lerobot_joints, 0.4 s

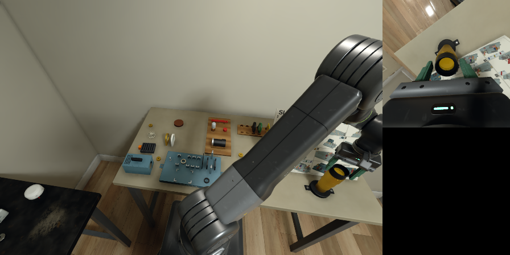R joints 52 49 72 -1 60 -27, 360 -497 158, -1 0 -100, 42 91 -1, 68. Torso joints 526. Base. Camera -88 11 751, 70 12 -70, 17 -99 0
{"j1.pos": 52.1, "j2.pos": 48.7, "j3.pos": 71.8, "j4.pos": -0.8, "j5.pos": 59.6, "j6.pos": -26.7, "grip.pos": 62, "t1.pos": 526.3, "forward.pos": 0.0, "left.pos": 0.0, "turn_left.pos": 0.0}

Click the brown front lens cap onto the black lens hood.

{"j1.pos": 51.2, "j2.pos": 45.5, "j3.pos": 72.0, "j4.pos": -1.1, "j5.pos": 62.2, "j6.pos": -26.2, "grip.pos": 62, "t1.pos": 526.3, "forward.pos": 0.1, "left.pos": 0.0, "turn_left.pos": 0.0}
